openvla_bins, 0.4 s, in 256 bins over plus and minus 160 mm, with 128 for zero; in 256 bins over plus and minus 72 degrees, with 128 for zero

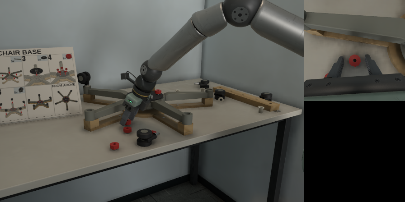R -93 70 1119, -41 79 46, 45 -26 85, 53. Camera 427, 1 -95 -30

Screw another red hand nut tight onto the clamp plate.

127 132 130 128 128 128 122
